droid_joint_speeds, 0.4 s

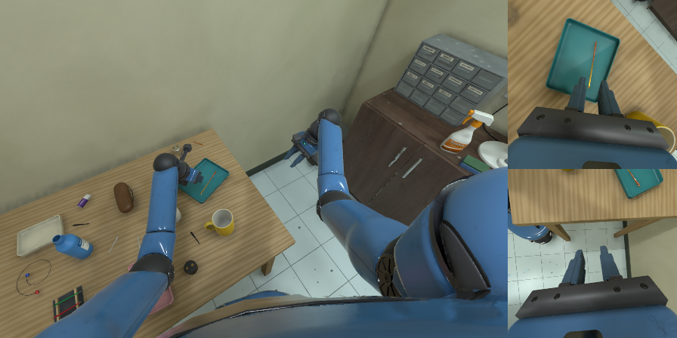R joints 23 32 70 29 -111 53, 584 -315 936, 2 49 -87, 92 33 21, 30. L joints -10 24 74 13 -77 148, 646 67 882, 32 -28 -91, -66 -75 0, 26. Torso joints 724. Base. Camera 101 -20 1640, 56 -16 -81, -28 -96 0

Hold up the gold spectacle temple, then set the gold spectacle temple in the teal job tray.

done
